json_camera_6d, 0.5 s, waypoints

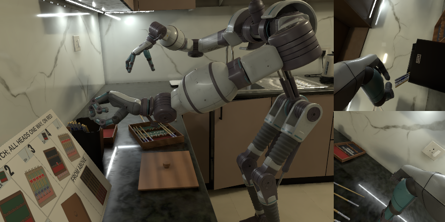R -155 -252 1686, 4 96 28, -98 9 -16, 119, tips 21 -14 152, 30 130 154, 6 130 154. L -254 24 948, -80 50 -34, 59 74 -32, 0, tips 24 -44 133, 27 -72 135, 9 -54 93. Base. Camera 1284, -4 -96 -28
{"right": {"position": [-0.155, -0.252, 1.686], "rotation": [0.178, 0.268, -0.947, -0.983, 0.086, -0.160], "gripper": 0.119, "thumb": [0.021, -0.014, 0.152], "index": [0.030, 0.130, 0.154], "middle": [0.006, 0.130, 0.154]}, "left": {"position": [-0.254, 0.024, 0.948], "rotation": [-0.089, 0.455, 0.886, 0.594, 0.739, -0.319], "gripper": 0.000, "thumb": [0.024, -0.044, 0.133], "index": [0.027, -0.072, 0.135], "middle": [0.009, -0.054, 0.093]}, "base": [0.000, 0.000, 0.000]}

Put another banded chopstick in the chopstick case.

{"right": {"position": [-0.155, -0.252, 1.686], "rotation": [0.178, 0.267, -0.947, -0.983, 0.086, -0.160], "gripper": 0.119, "thumb": [0.021, -0.014, 0.152], "index": [0.030, 0.130, 0.154], "middle": [0.006, 0.130, 0.155]}, "left": {"position": [-0.267, 0.054, 0.966], "rotation": [-0.086, 0.462, 0.883, 0.597, 0.733, -0.326], "gripper": 0.000, "thumb": [0.024, -0.044, 0.133], "index": [0.027, -0.072, 0.135], "middle": [0.009, -0.054, 0.093]}, "base": [0.000, 0.000, 0.000]}
